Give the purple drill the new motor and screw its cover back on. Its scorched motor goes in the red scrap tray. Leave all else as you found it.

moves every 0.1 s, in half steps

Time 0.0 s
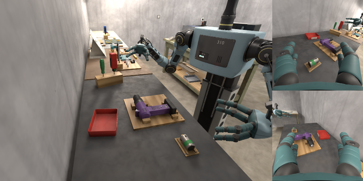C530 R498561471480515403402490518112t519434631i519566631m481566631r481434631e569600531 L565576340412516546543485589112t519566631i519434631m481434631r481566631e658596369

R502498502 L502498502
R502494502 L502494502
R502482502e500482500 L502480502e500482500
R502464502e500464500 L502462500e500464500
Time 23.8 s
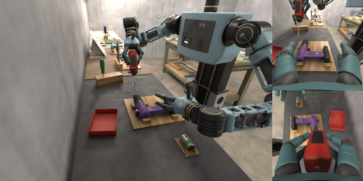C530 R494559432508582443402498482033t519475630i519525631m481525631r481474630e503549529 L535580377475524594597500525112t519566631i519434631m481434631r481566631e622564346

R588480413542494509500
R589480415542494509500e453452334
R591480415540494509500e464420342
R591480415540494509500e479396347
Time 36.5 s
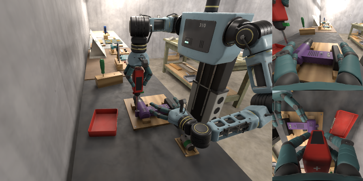C530 R497567388499600502404499472033t519475630i519524630m481524630r481473630e502517463 L529597388458506591591504542112t519566631i519434631m481434631r481566631e623575360

hold
hold
hold
R498512502
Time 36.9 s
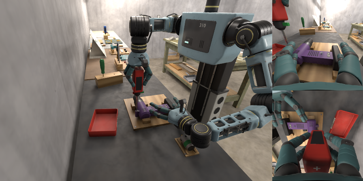C530 R498567388499600502404499472033t519475630i519524630m481524630r481473630e502517463 L529597388458506590591504542112t519566631i519434631m481434631r481566631e623575360

R498510502
hold
hold
hold
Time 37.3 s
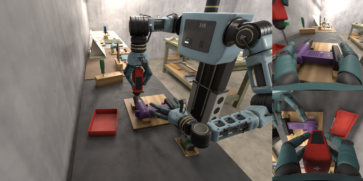C530 R497567388499600502404500472033t519475630i519524630m481524630r481473630e502517463 L529597388458506590591504542112t519566631i519434631m481434631r481566631e623575360

R501510504
hold
hold
hold
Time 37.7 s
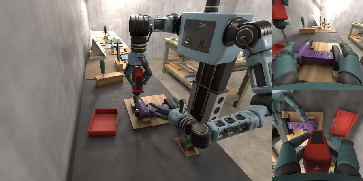C530 R497567388499600502404500472033t519475630i519524630m481524630r481473630e502517463 L529597388458506590591504542112t519566631i519434631m481434631r481566631e623575360

hold
R500510502
hold
hold
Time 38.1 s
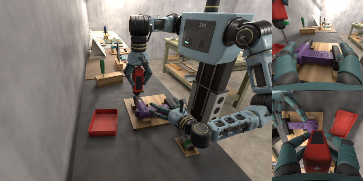C530 R497566388499600502404500472033t519475630i519524630m481524630r481473630e502517463 L529597388458506590591504542112t519566631i519434631m481434631r481566631e623575360

hold
hold
hold
hold
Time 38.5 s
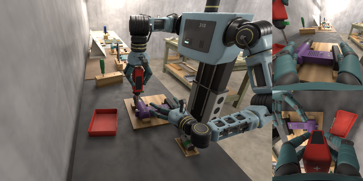C530 R497566388499600502404500472033t519475630i519524630m481524630r481473630e502517463 L529597388458506590591504542112t519566631i519434631m481434631r481566631e623575360

R500510502
hold
hold
R501494504 L500488502
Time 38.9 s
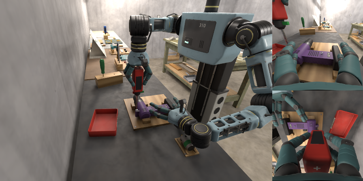C530 R497566388499600502404500472033t519475630i519524630m481524630r481473630e502517463 L529597388458506590591504542112t519566631i519434631m481434631r481566631e623575360

R501480504 L494476499
R501476504 L465464484495506497500
R503476504 L434458469491512494500
R503484506 L412456459486514492500
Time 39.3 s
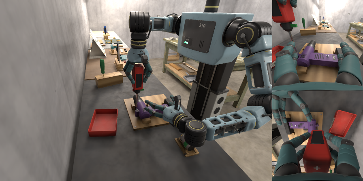C530 R497563388499600502404500472033t519475630i519524630m481524630r481473630e501515464 L522591384463510592593503537112t519566631i519434631m481434631r481566631e617574356

L403456454486514490500
L402456452486514490500
L405456458486514490500
L413462481487512494500
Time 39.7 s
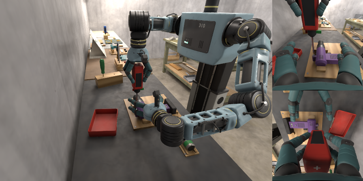C530 R497563388499600502404500472033t519475630i519524630m481524630r481473630e501515464 L504584375472519594596500528112t519566631i519434631m481434631r481566631e594569351

L426470509489510496500
L442482551
L455490577
L466496563498498498500
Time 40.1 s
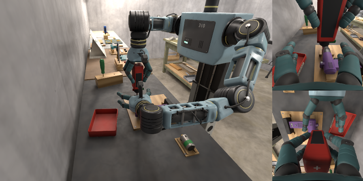C530 R497563388499600502404500472033t519475630i519524630m481524630r481473630e501515464 L493581383476523594597500524112t519566631i519434631m481434631r481566631e581565353

L473498531
L477500506
L477500498
R502498502500500498500 L483498497
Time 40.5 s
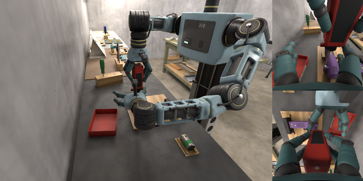C530 R497563388499600503404500472033t519475630i519524630m481524630r481473630e502515464 L489581385476524594597499525112t519568630i519434631m481434631r481566631e576564355

L494498499t500497501
L518498497
L535498490
L533498490t500497501
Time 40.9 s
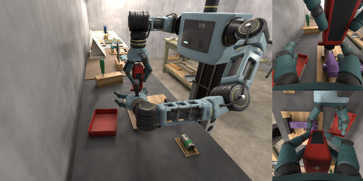C530 R497563388500600502404500472033t519475630i519524630m481524630r481473630e502515464 L491581383475524594597500525112t518566631i519434631m481434631r481566631e578565355

Lt500500501
Lt500501500
hold
hold
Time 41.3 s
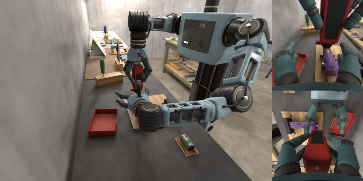C530 R497563388500600502404501472033t519475630i519524630m481524630r481473630e502515464 L492581383476524594597499525112t518566631i519434631m481434631r481566631e579565354

R490484524495502507500 L520498466
R478474547488502514500 L537498435499498496500t500494500i500506500m500506500r500494500e519482470
R461480570482502524500 L546500439498492488500t500488500i500512500m500512500r500488500e537488467
R454496585476500527500 L542502470496484478500t500489500i500512500m500512500r500488500
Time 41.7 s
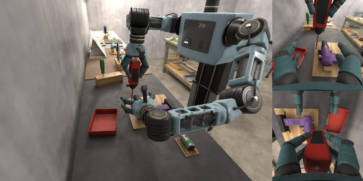C530 R492560396490599495404489474033t519475630i519524630m481524630r481473630e496514473 L498582373474526593596495528100t519558632i519442631m481442631r481558631e583564350

R450508594475500529500 L537504502495478470500t500489500i500511500m500511500r500489500
R448512598475500529500 L533504516494476465500t500489500i500511500m500511500r500489500
R450512594475502531500 L534504518494476465500t500489500i500511500m500511500r500489500
R449512592477502530500 L533504516494476465500t500489500i500511500m500511500r500489500
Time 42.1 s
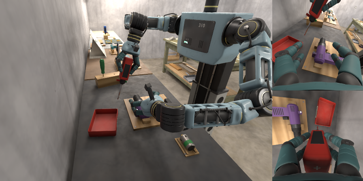C530 R482563412471593478408466478033t519475630i519524630m481524630r481473630e490516498 L504583375467536587587477543074t519544631i519455631m481454631r481546631e595565346

R451512592477502530500 L533504516494474465500t500490500i500511500m500511500r500489500
R449514592477502530500 L534504518494474465500t500497500i500506500m500506500r500494500
R449514592475502531500 L532504519494474465500t500487498i500521497m500521497r500479497
R453514590477502528500 L532504519494476465500t500497499i500505499m500505499r500495499
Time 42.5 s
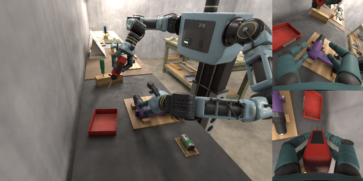C530 R472565428453581465417446486033t519475630i519524630m481524630r481473630e492519521 L509584378462547579572461558048t519533631i519469631m481469631r481531631e606563343

R468508562485500519500 L531504517494476465500t500486497i500519496m500520496r500480496
L533506516494476465500t500504501i500493501m500493501r500507501
L533506515494474465500t500505501i500492501
L533506515494474465500
